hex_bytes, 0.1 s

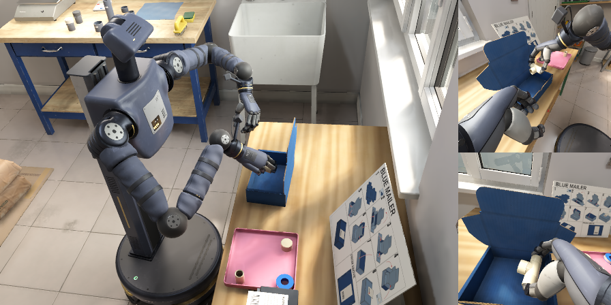R 35 1048 1123, 22 88 41, 87 0 -49, 52, tips 15 15 124, 24 85 126, 6 78 125, -10 42 56, -22 42 51. L -45 1021 1326, -44 85 -27, -65 -9 76, 32, tips 15 -23 124, 21 -70 125, 4 -71 126, -12 -71 122, -27 -73 109. Base. Camera 1961, -6 65 75, 100 9 0

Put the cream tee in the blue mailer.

8E17F189C8597F37609D6800800800800800800800800800800800800800800800800800800800800800AA4800800800800800800800800800800800800800800800800800800
